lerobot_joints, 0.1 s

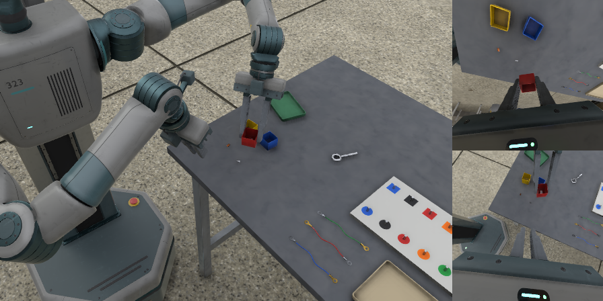R joints 81 -6 -64 99 -92 93 -8, 431 240 200, -14 39 -91, 94 35 0, 14. L joints 73 101 -73 132 -76 64 154, 400 429 120, 26 -36 -89, 82 58 1, 39. Torso joints 622. Camera 1023 -113 915, -56 41 -72, 59 81 1
{"right_j1.pos": 81.0, "right_j2.pos": -6.1, "right_j3.pos": -64.4, "right_j4.pos": 98.5, "right_j5.pos": -92.3, "right_j6.pos": 93.0, "right_j7.pos": -8.3, "right_grip.pos": 11, "left_j1.pos": 73.0, "left_j2.pos": 101.0, "left_j3.pos": -72.7, "left_j4.pos": 131.8, "left_j5.pos": -76.3, "left_j6.pos": 63.9, "left_j7.pos": 153.6, "left_grip.pos": 31, "t1.pos": 622.1}

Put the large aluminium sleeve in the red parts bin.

{"right_j1.pos": 80.9, "right_j2.pos": -5.6, "right_j3.pos": -64.2, "right_j4.pos": 98.9, "right_j5.pos": -91.8, "right_j6.pos": 93.4, "right_j7.pos": -8.3, "right_grip.pos": 11, "left_j1.pos": 72.3, "left_j2.pos": 112.1, "left_j3.pos": -77.8, "left_j4.pos": 130.5, "left_j5.pos": -75.3, "left_j6.pos": 57.4, "left_j7.pos": 151.0, "left_grip.pos": 23, "t1.pos": 622.0}
